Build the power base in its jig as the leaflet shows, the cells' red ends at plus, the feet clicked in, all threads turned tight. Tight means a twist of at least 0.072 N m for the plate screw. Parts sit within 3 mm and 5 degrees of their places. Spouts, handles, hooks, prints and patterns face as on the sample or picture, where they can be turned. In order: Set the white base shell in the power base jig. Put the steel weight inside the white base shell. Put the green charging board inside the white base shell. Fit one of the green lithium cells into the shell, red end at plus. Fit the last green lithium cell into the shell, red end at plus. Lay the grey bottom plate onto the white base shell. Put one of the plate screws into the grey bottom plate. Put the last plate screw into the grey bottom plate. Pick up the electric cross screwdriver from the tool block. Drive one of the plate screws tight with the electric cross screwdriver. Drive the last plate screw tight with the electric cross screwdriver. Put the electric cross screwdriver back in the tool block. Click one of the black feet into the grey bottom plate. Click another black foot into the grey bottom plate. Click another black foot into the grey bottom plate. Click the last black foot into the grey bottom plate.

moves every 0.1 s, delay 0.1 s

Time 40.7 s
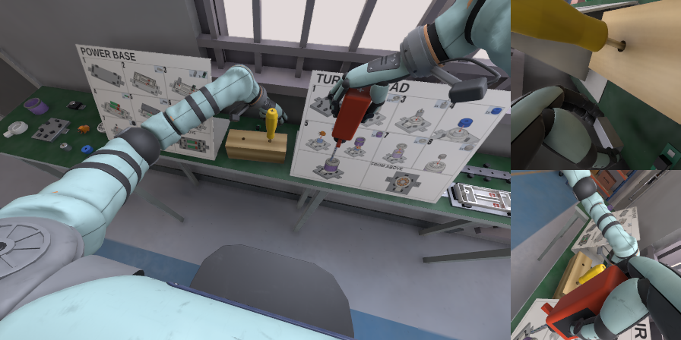C561 R539566318500600500408500540036t514509605i518557606m504558606e611551267 L503617365497592539402489519040t513488605i520436605m505436605e425580311 E514552

L472474496493476505500m500506498
L469476491495480503500
L467481484497487500500
L465487476500497495500
L464491470502505492500
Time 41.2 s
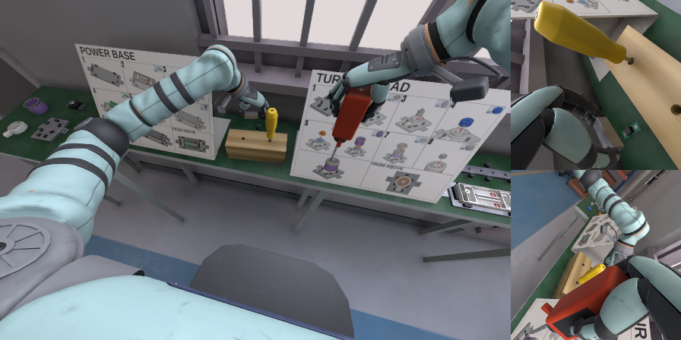C561 R539566318500600500408500540036t514509605i518557606m504558606e611551267 L486606358486594530401488491039t513488605i520436606m505436605e408574307 E514552

L465495465503509491500
L471497462504510491500
L485498458505510495500e470507470
L500500456505510499500
L517502458505510502500
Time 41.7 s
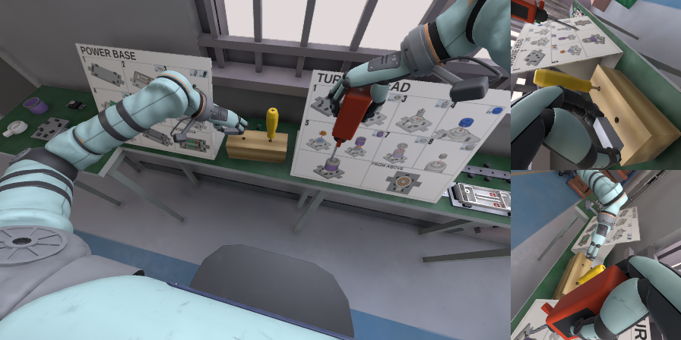C561 R539566319500600500408500540036t514509605i518557606m504558606e612551267 L476605338502592540400499508039t513488605i520436606m505436605e389576291 E514552

L529504464505508503500
L536509472503505502500
L539513479501503501500
L539518487500501501500e538527509
L535522493
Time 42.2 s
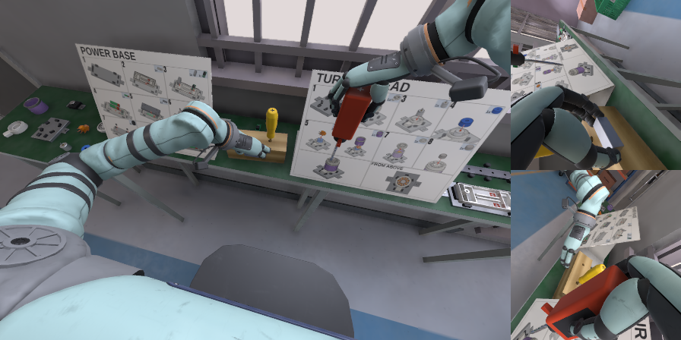C561 R539566319500600500408500540036t514509605i518557606m504558606e611551267 L494612325502590544401494516039t513488605i520436606m505436605e402587296 E514552

L525525496
L515526499
L507523500
L502518500
L500509500
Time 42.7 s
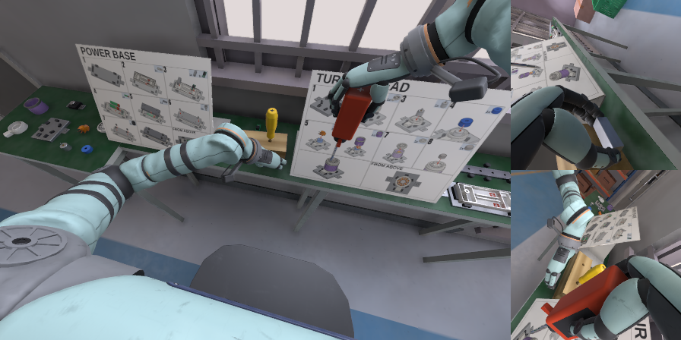C561 R539566319500600500408500540036t514509605i518557606m504558606e611551267 L503625325502590544401494516039t513488605i520436606m505436605e410596293 E514552

L499502499500499500500
hold
hold
L500501499
L500505499498499500500
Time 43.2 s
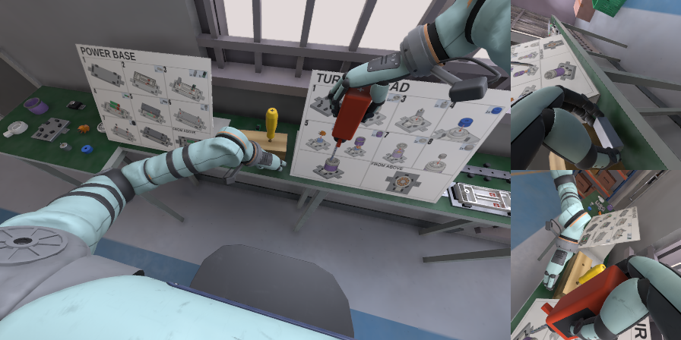C561 R539566319500600500408500540036t514509605i518557606m504558606e611551267 L503627325501590544401494515039t513488605i520436606m505436605e410596293 E514552

L500507499
L500506499498499499500
L500503499
hold
hold
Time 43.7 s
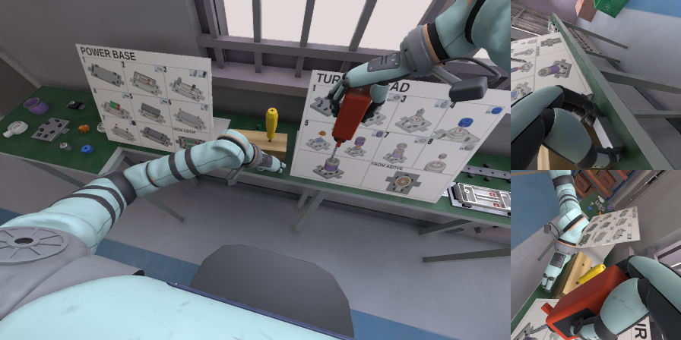C561 R539566319500600500408500540036t514509605i518557606m504558606e611551268 L503630325502591541401496514039t513488605i520436606m505436605e410597292 E514552

Lt501489499i500506499m500505499
Lt500496500i500502500m500502500
Lt500501500i500499500m500499500
Lt500501500i500498500m500499500
Lt500502500i500498500m500498500
Lt500502500i500498500m500497500
Lt500505500i500493500m500494500
Lm500494500
Lt500502500
hold
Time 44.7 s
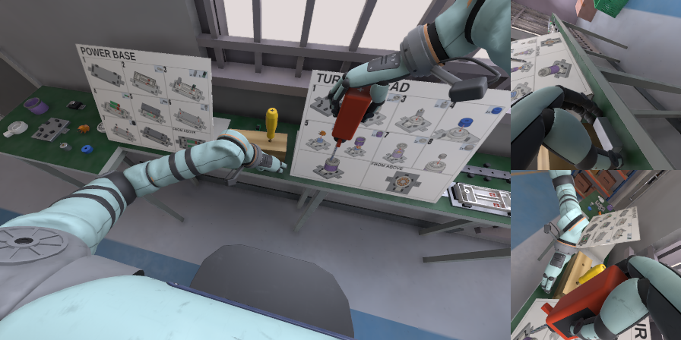C561 R539566319500600500408500540036t514509605i518557606m504558606e611551267 L503630325502591541401496514053t513494605i520429606m505429605e410597292 E514552

hold
hold
L500493498
L499487497
L499486498
L500488498
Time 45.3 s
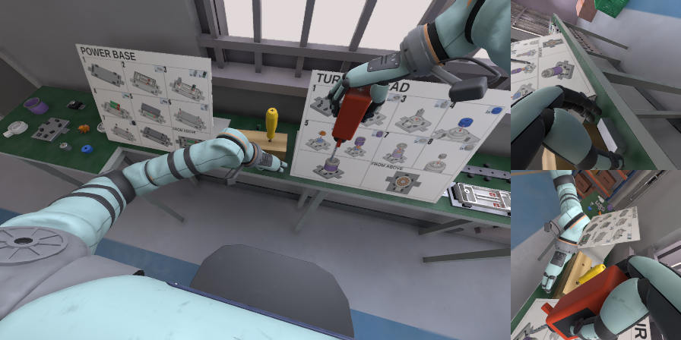C561 R539566319500600500408500540036t514509605i518557606m504558606e611551267 L503627324502591541401496514054t513494605i520428606m505428605e410596293 E514552

L499492498
L499496499
hold
hold
L492490499497495499500t500495500i500504500m500506500
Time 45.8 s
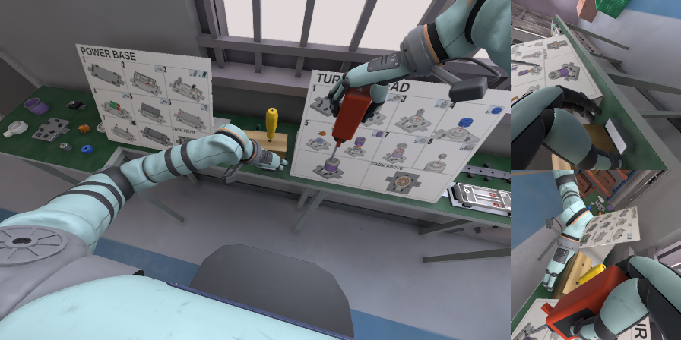C561 R539566319500600500408500540036t514509605i518557606m504558606e611551267 L503625324502591541401496514054t513494605i520428606m505428605e410595294 E514552

L483481499494488498500t500489500i500510500m500511500
L475473500492482496500t500489500i500511500m500512500
L469468503491477494500t500490500i500507500m500505500e477489494
L466469510491475493500t500497500i500505500m500504500e475488492
L465473518491475492500i500502500m500501500
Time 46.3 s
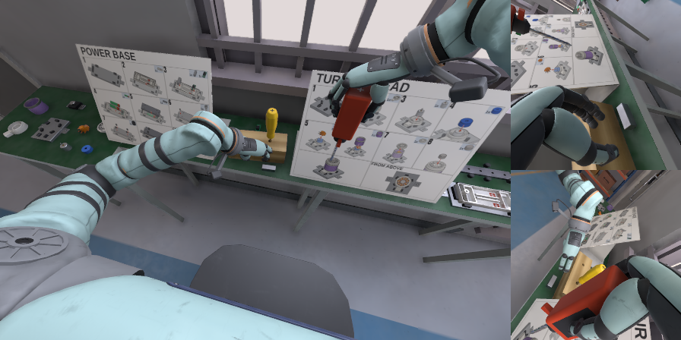C561 R539567319500600500408500540036t514509605i518557606m504558606e612551268 L488611326498596527402504478031t513482605i520439606m505439605e399589291 E514552

L467479526491475491500t501493498i499507499m500506499
L470483532493476491500t500498500i500501500m500501500
L473486536494476491500t500499500
L478490537495476491500
L491496537498477493500i500499500e512509505
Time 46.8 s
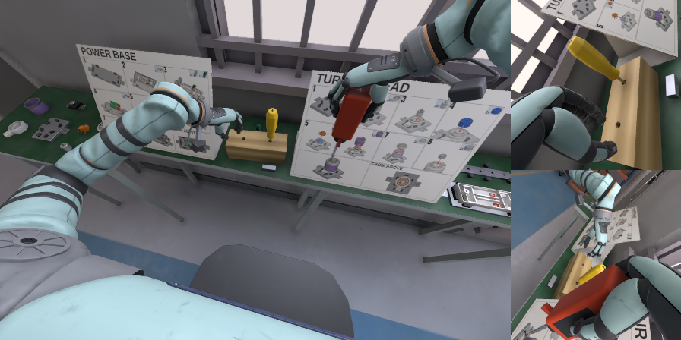C561 R539567319500600500408500540036t514509605i518557606m504558606e612551267 L473603343507599513425514436026t513480605i520441606m505441605e391584288 E514552

L507502535500479495500
L522509530501482497500
L530513524502485499500
L529515519502489500500
L525516515500492499500
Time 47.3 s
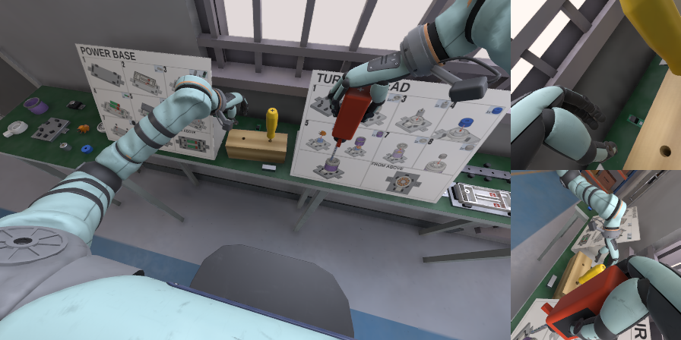C561 R539566319500600500408500540036t514509605i518557606m504558606e611551267 L482609360508598515450517415027t513480605i520441606m505441605e407592295 E514552

L519518512497494497500
L514519511494496496500
L511520510493497496500
L509521509493498496500
L508519508494498496500
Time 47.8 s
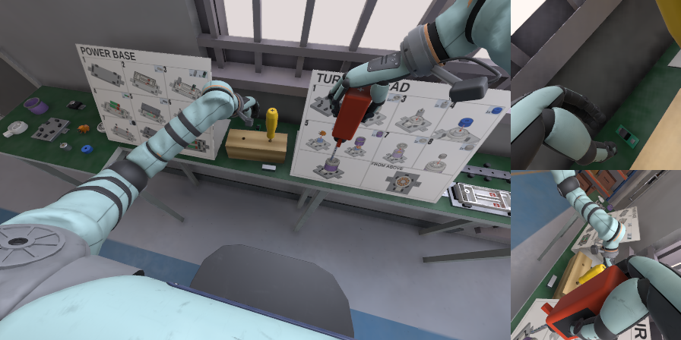C561 R539566319500600500408500540036t514509605i518557606m504558606e612551267 L490620366514599505458510410027t513480605i520441606m505441605e417595297 E514552

L506515507495498497500
L504507503497499498500
L501501500
Rt500526495i499478491
hold
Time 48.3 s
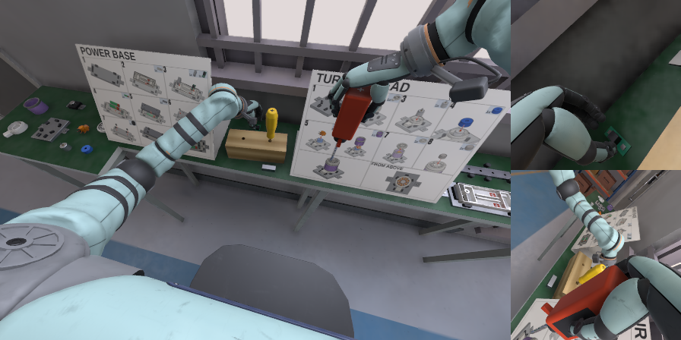C561 R539566318500600500408500540036t513509605i518557606m504558606e611551267 L492625368517599500460507409027t513480605i520441606m505441605e420595298 E514552

L500499499500499500500
L502503500500494501500
L504508501500490502500
L502511500500493502500
L501510499500497501500
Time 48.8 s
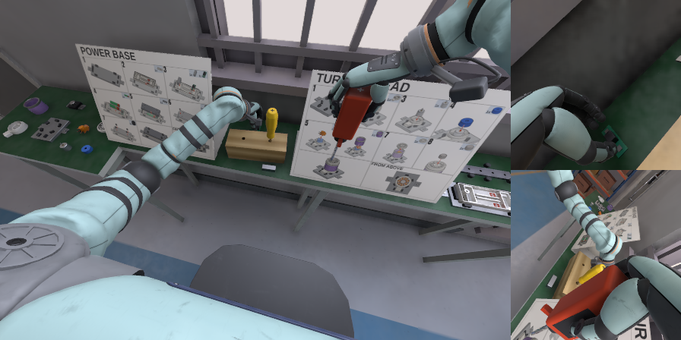C561 R539566319500600500408500540036t513509605i519557606m504558606e611551267 L493629369515599501469505405027t513480605i520441606m505441605e424597297 E514552

Rt502526495 L500505499
L499501499
hold
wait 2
Rt503526496
L500497499
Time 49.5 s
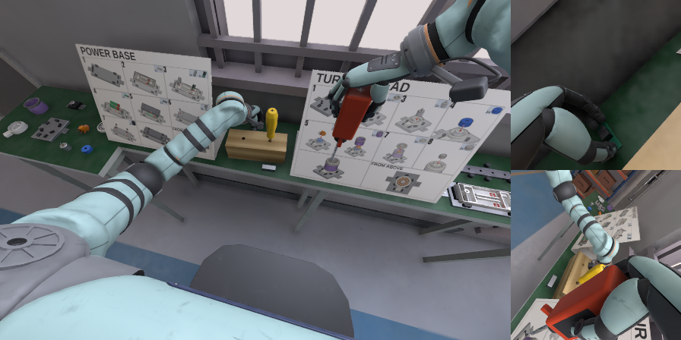C561 R539566319500600500408500540036t513509605i519557606m504558606e611551267 L493630369515599501470505405027t513480605i520441606m505441605e424598297 E514552

hold
hold
hold
Lt500495500i500506500m500505500
hold
Lt500495500i500506500m500505500
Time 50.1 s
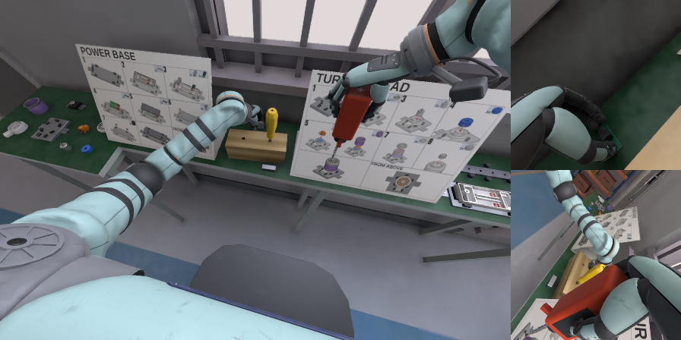C561 R539566319500600500408500540036t514509605i519557606m504558606e611551267 L493630369515599501470505405020t513477605i520445606m505444605e424598297 E514552

Lt500495500i500506500m500505500
Lt500495500i500506500m500505500
Lt500495500i500506500m500505500
Lt499500500i500502499m500505500
Lt500498499i500504499m500501500
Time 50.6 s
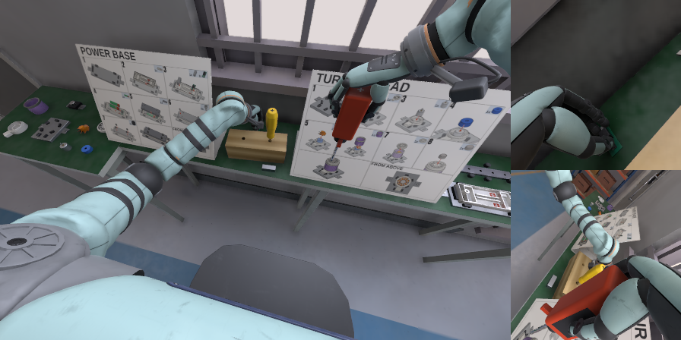C561 R539566319500600500408500540036t514509605i519557606m504558606e611551267 L493630369515599501470505405011t513474605i520450606m505450606e424598297 E514552

Lt500493498i499505499m500502499
Lt501491498i499504499
Li499504499
hold
hold
L497489498501503500500t501493498m500503498
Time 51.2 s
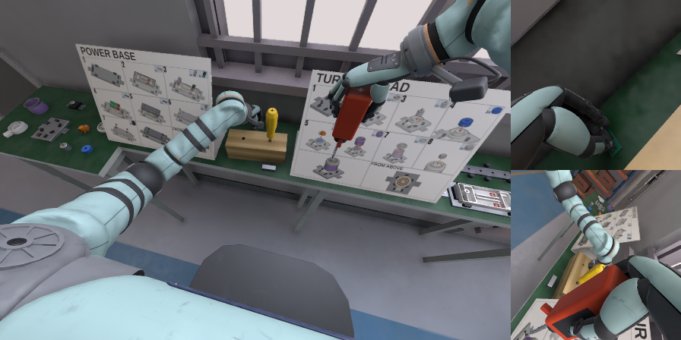C561 R539566319500600500408500540036t514509605i519557606m504558606e611551267 L493630369515599501470505405010t513473605i520451606m506450606e424598297 E514552

L494478495502506500500
L491470491505507501500
L489465488507507503500
L487462485509507505500
L483462482509508505500
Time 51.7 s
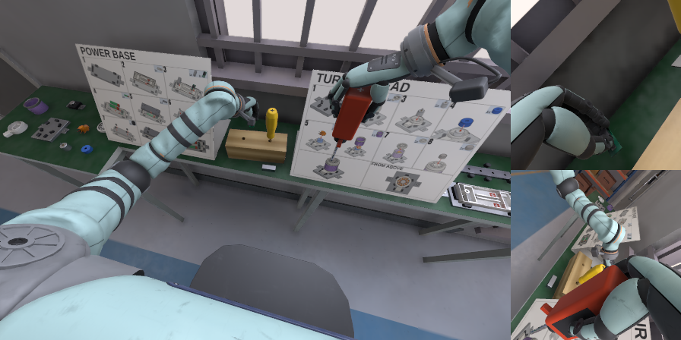C561 R539566318500600500408500540036t514509605i519557606m504558606e612551267 L488614364511599510458514410010t513473605i520451606m506451605e415594297 E514552

L477467477505511503500
L471472474501514502500
L467478471498516502500
L467481467497517503500
Rt503526495m500487494 L472482460496522504500
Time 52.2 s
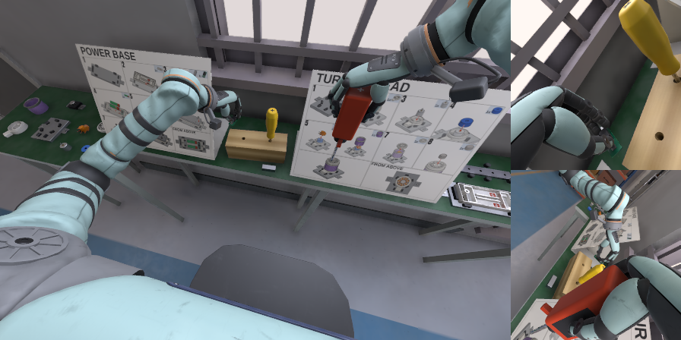C561 R539566319500600500408500540036t514509605i519557606m504558606e612551267 L473601350509599511435514425010t513473605i520451606m506451605e394585291 E514552

L478484454495527505500e468475485
L485486452495529505500e475477488
L490487453495529506500e482479493
L493490462496523505500
L495493474497516503500
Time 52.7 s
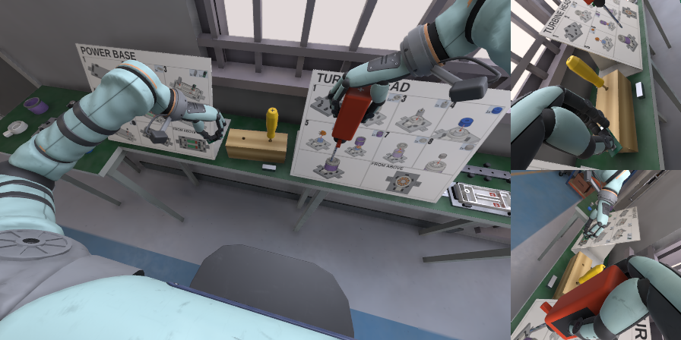C561 R539566319500600500408500540036t515509605i519557606m505558606e612551268 L465594326502600502407502465010t513473605i520451606m506451605e381573285 E514552

L497496486498508502500
hold
L500498498
Li499505498m499502499
R499498498
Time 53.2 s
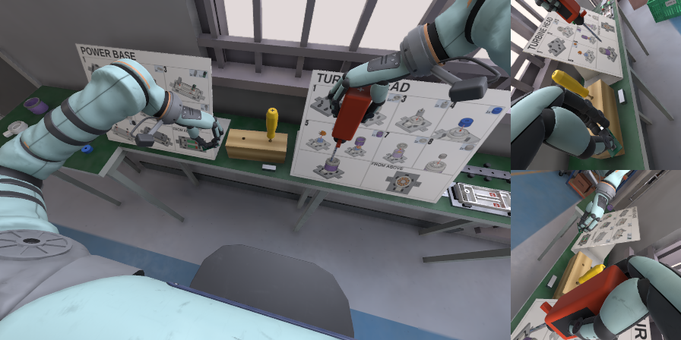C561 R539566319500600500408500540036t515509605i519557606m505558606e612551267 L464593322500600500404500471010t513473605i520451606m506450605e380571284 E514552

R490498498500499500500
R479498498
R466498498500498501500
R457498498501497501500
R451499497501496501500 L500499499
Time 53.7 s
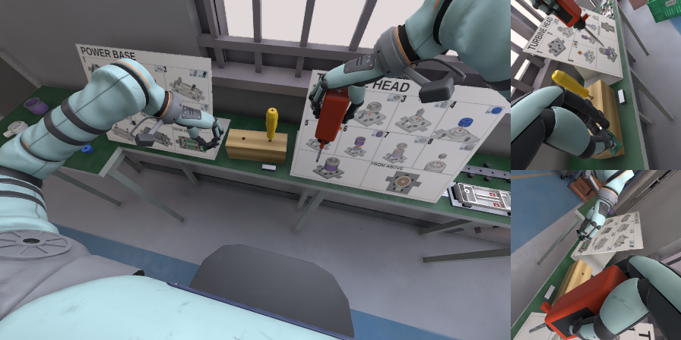C561 R525567318500600501407499537036t515509605i519557606m505558606e604550275 L464593322500600500404500471008t513472605i520452605m505450605e380571284 E514552

R450498497501496501500
R457496500501495501500t500526496i497478491
R471494504501494502500
R504491510501493503500e494506503
R530487515501494502500
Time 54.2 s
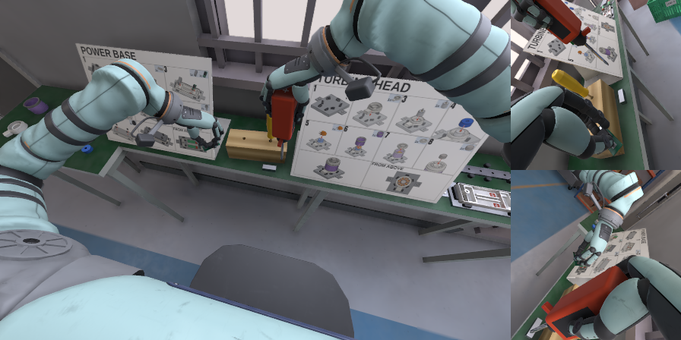C561 R509565321497600501404497527036t515509605i515557606m504557606e593550284 L464594322500600500404500471008t513472604i520452605m505450605e381571284 E514552

R512487517501494502500
R477488518501494502500
R456493520501495501500
R451498522501496500500
R454504524501497501500
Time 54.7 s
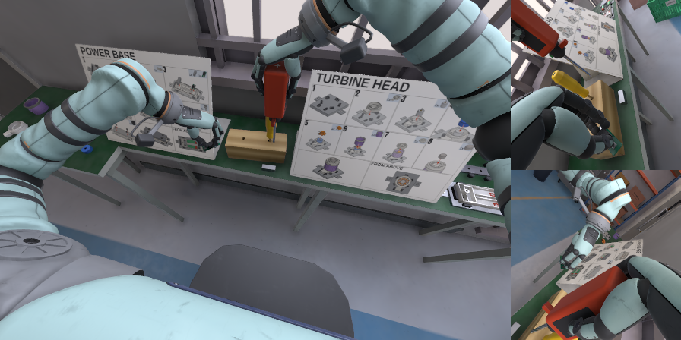C561 R498562332495600501402494517036t515509605i515557606m504557605e578548290 L464594322500600500404500471008t513472604i520452605m505450605e380571284 E514552

R460508526501497501500t499526495i502479492
R468511524501497501500
R474513520502498501500
R483513512502499501500
R492513504
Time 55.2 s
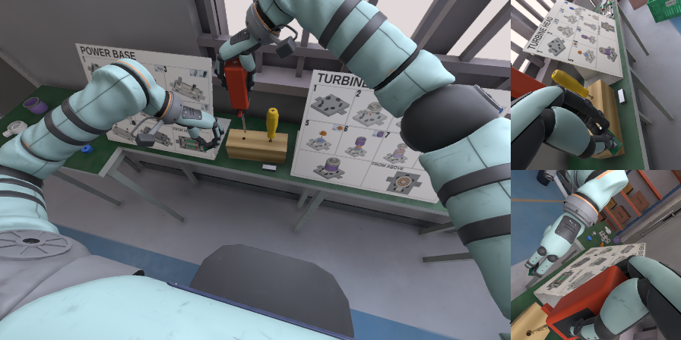C561 R481569344493600502401493512036t513509605i518557606m504558606e557548294 L464593322500600500404500471008t513472604i520452605m505450605e381571284 E514552

R497507500
hold
hold
R501498498
hold
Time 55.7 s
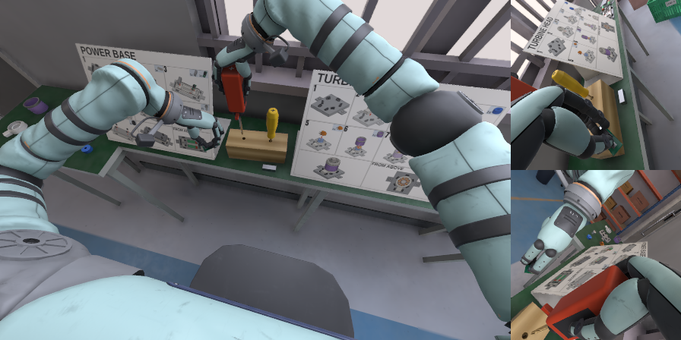C561 R480572345493600502401493512036t513509605i518557606m505558606e556550294 L464593322500600500404500471008t513472604i520452605m505450605e380571284 E514552

R503502497499501501500
R505506496498502501500
R505509497
R502508498
R500504498
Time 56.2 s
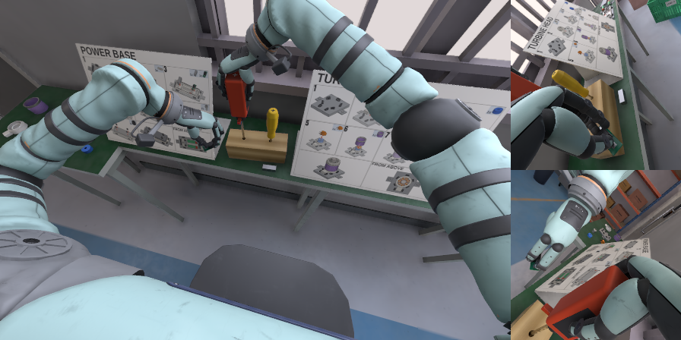C561 R481576344492600500401492514036t513509605i518557606m505558606e558553293 L464593322500600500404500471008t513472604i520452605m505450605e380571284 E514552

hold
R501498498 Lt499494498i499503499
hold
hold
hold
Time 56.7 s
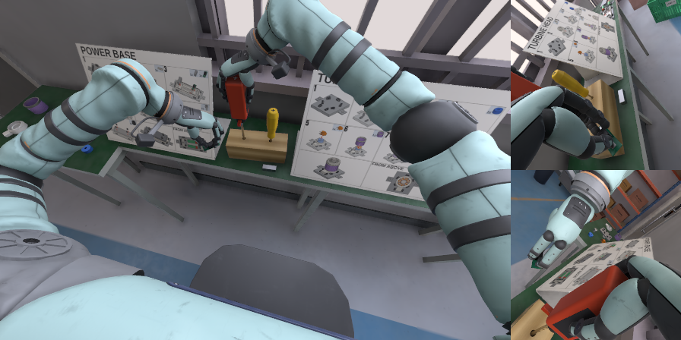C561 R481577344492600500401492514036t513509605i518557606m505558606e558554293 L464593322500600500404500471008t513472604i520452605m505450605e380571284 E514552

R502497498
hold
hold
R501497498
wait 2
R501506498
R501515498
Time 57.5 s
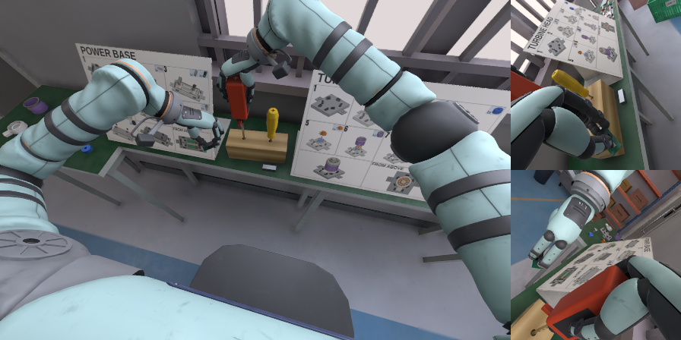C561 R482577344492600501401492514036t513509605i518557606m505558606e558555293 L464593322500600500404500471008t513472604i520452605m505450605e380571284 E514552

R501519498
R501520498
R501519498
R501515498t502526496i499478491
R501508498
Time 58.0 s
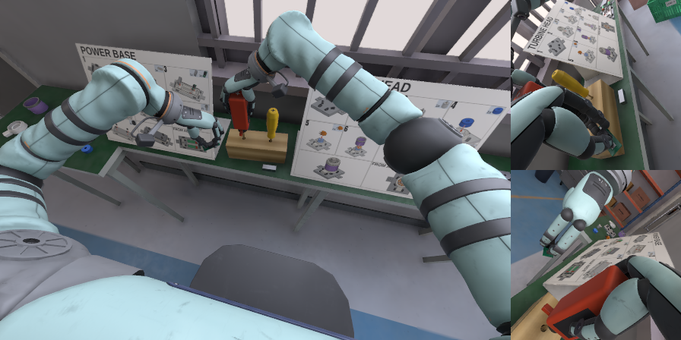C561 R482589344492600501401492514036t513509605i518557606m505558606e558562291 L464593322500600500404500471008t513472604i520452605m505450605e380571284 E514552

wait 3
R501498498t501513499i500489497m500493498
Rt500501500i500500501m500499500
Rt500499500i500501500m500501500
Rt500498500i500501500m500501500
Rt500498500i500501499m500501499
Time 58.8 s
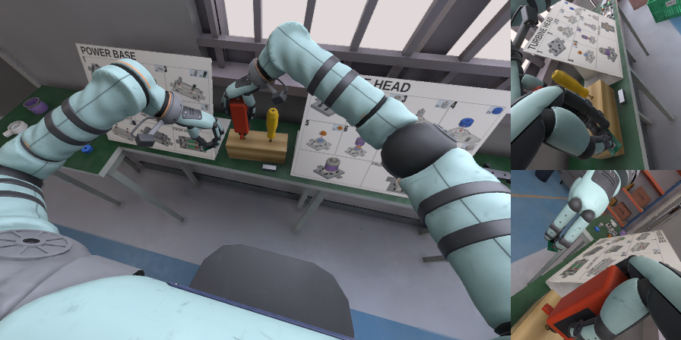C561 R482591344492600501401492514041t513507605i517560606m504560606e558562291 L464593322500600500404500471008t513472604i520452605m505450605e380571284 E514552

Rt500497500i500502499m500502499
Rt500493500i500512499m500512499
R501499499t500488499i500518499m500517499
Rt500486499m499516500
Rt500489499m499509500
Rt500494499i500503500m499503500
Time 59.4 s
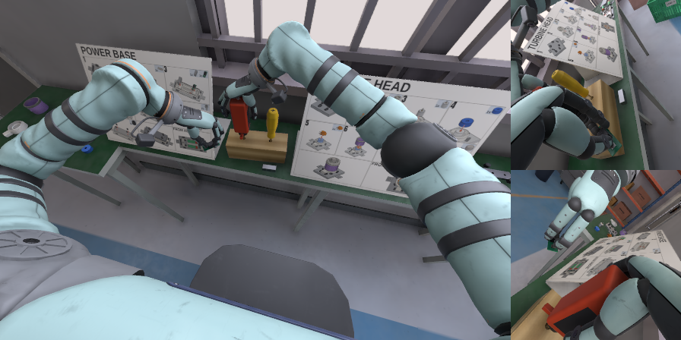C561 R482591344492600500401492514072t513493604i518577605m504577605e558562292 L464593322500600500404500471008t513472604i520452605m505450605e380571285 E514552

hold
Rt500501500
hold
Rt500503501
Rt500503501
Rt500504501
hold
Rt500503500
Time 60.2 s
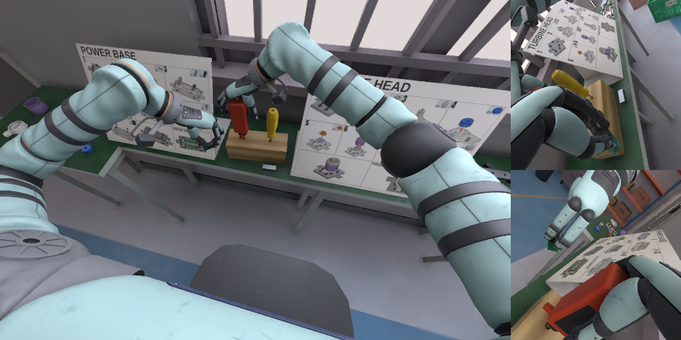C561 R482591344492600500401492514070t513496605i518579605m503579605e558562291 L464593322500600500404500471008t513472604i520452605m505450605e380571284 E514552

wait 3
Rt500501500
Rt500502500
Rt500503500
Rt500503500
hold
R501492498
R501482498
R501473499
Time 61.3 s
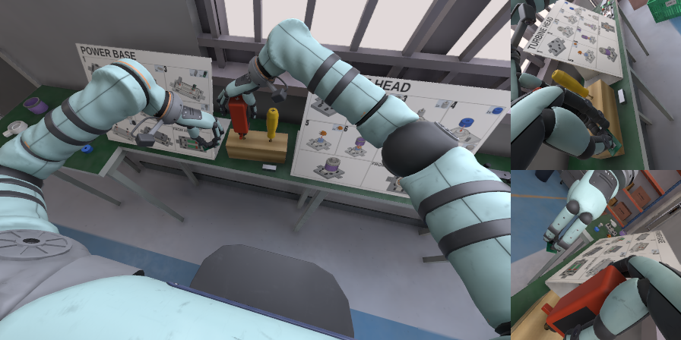C561 R482588344492600501401492514066t513500605i518579605m503579605e558560292 L464593322500600500404500471008t513472604i520452605m505450605e380571284 E514552

R501467499
R500465496
R499467492
R497474483
R494482470
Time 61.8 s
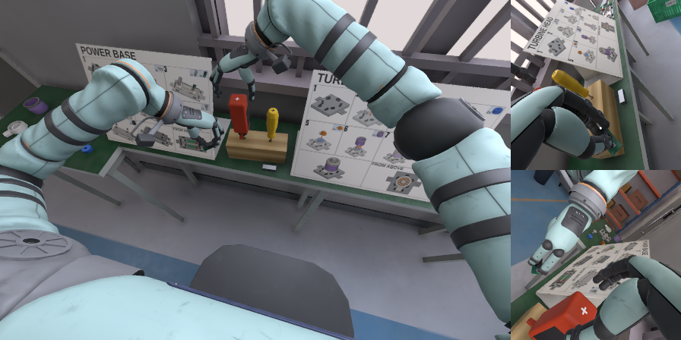C561 R481571341492600501401492514066t513500605i518579605m503579605e560552293 L464594322500600500404500471008t513472604i520452605m505450605e381571284 E514552

R492488461
R492491458
R492492463
R494494471
R496495481
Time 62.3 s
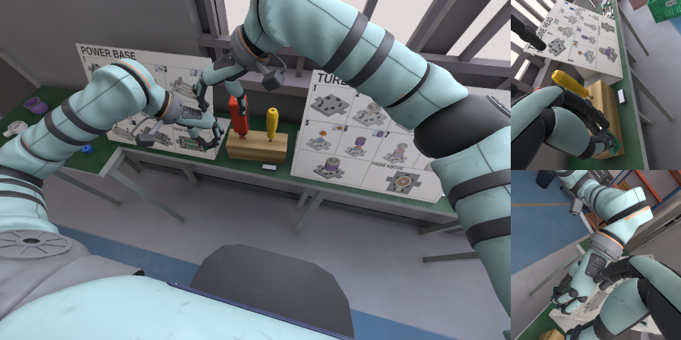C561 R476567322492600501401492514066t513500605i518579605m503579605e565551293 L464593322500600500404500471008t513472604i520452605m505450605e380571285 E514552

hold
hold
hold
R508502498
R517507498500501498500
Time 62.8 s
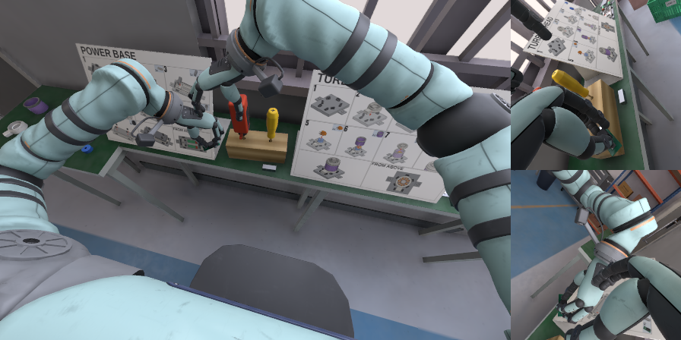C561 R477567320492600501401492514066t513500605i518579605m503579605e567551293 L464594322500600500404500471008t513472604i520452605m505450605e381571285 E514552

R526511498500501497500
R532514498500501497500
R533515498499501496500
R531514498499501496500
R524510498500500497500
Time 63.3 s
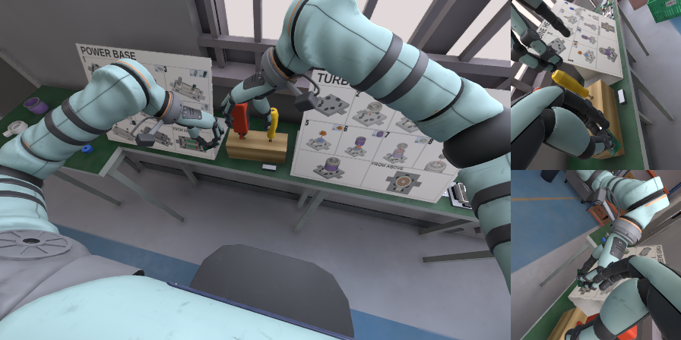C561 R493575319498600500401498516066t513500604i518579605m503579605e580555289 L464593322500600500404500471008t513472604i520452605m505450605e380571284 E514552

R517507498500500498500
R509503498
hold
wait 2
Rt500499500i500501500m500501500
R501498499t500495500i501505500m501503500
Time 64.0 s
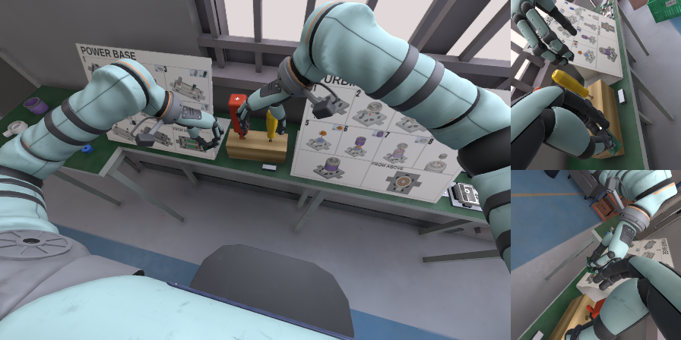C561 R498577319500600500401500516067t513500605i518580605m503579605e583556287 L464593322500600500404500471008t513472604i520452605m505450605e380571284 E514552

Rt500492499i502506500m501507500
Rt500491499i502508499m502509500
Rm501508500
Rt500496499
hold
hold
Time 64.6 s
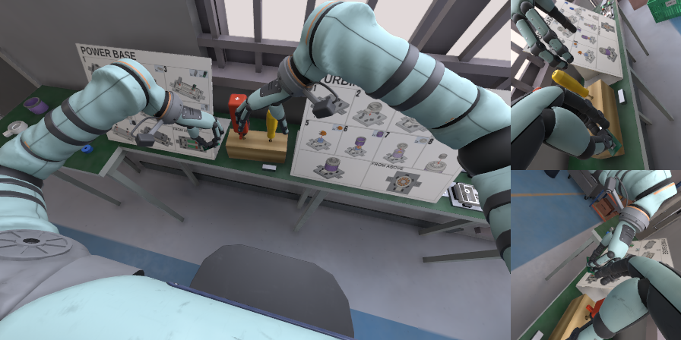C561 R498577319500600500401500516081t513490603i520589604m505589605e583556287 L464593322500600500404500471008t513472604i520452605m505450605e380571284 E514552

hold
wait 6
R502510500t500506502i500497501m500499500
R504524502t500510502i500490501m500493500 Lt501494499m501504499
R506538505t500509501i500486501m500488500e500530492
R508549507t500509500i500493500m500489500e499537488
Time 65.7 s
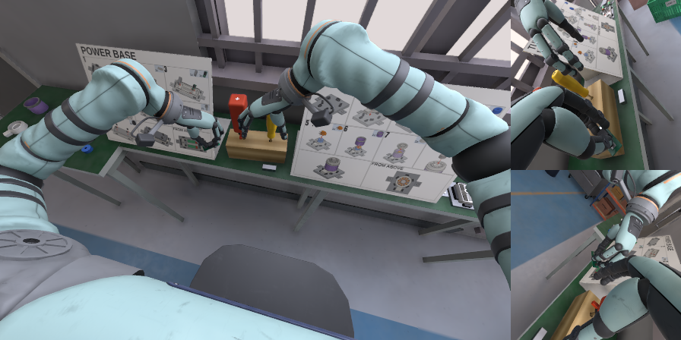C561 R499588321500600500401500516071t513497605i520579606m505583606e583564286 L464594323500600500404500471008t513472605i520452605m506450605e380571285 E514552

R509555507t500503500i500496500m500496500e499538486
R509556506t500504500m500495500e498536485
R507550505t500504500i500497500m500498500e496531487
R505541504t500517500i500492500m500492499e495524489
R503532501t500501500i501500500m500499500
